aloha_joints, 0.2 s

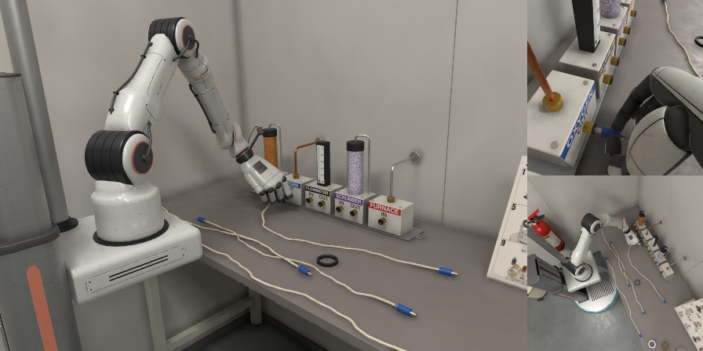R joints -29 39 105 138 -53 8, 657 156 31, 45 14 -88, 0 -99 -16, 0, tips 25 51 154, 26 80 157, 9 64 88, -14 61 78, -32 60 71. Torso joints 506. Base. Camera -276 -924 549, 60 75 -29, 77 -64 -5
[-0.498, 0.688, 1.831, 2.412, -0.925, 0.133, 0.00, 0.025, 0.051, 0.154, 0.026, 0.080, 0.157, 0.009, 0.064, 0.088, -0.014, 0.061, 0.078, -0.032, 0.060, 0.071, 0.506, 0.000, 0.000, 0.000]

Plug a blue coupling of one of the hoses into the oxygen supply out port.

[-0.498, 0.709, 1.777, 2.487, -0.985, 0.129, 0.00, 0.028, 0.067, 0.146, 0.029, 0.066, 0.149, 0.009, 0.064, 0.088, -0.014, 0.061, 0.079, -0.031, 0.060, 0.072, 0.506, 0.000, 0.000, 0.000]
